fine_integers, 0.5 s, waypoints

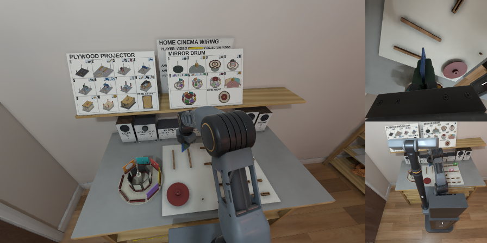R 528 90 158, -3 -1 -100, -78 -63 2, 2. Base. Head -6 39. Camera 25 158 740, 77 -8 -63, -10 -100 0
52813,8956,15755,28178,-13523,-334,220,0,0,0,-996,6818

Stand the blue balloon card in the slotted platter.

46414,27133,19225,30553,-6747,-779,20,15,1,-1,-1003,6819
